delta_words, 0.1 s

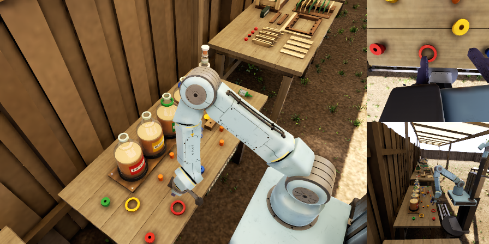R -61 934 468, -31 94 14, 37 -1 93, 72. Base. Camera 1050, -2 74 67, 100 3 0

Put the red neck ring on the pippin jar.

R down 33 near 34 ccw 2
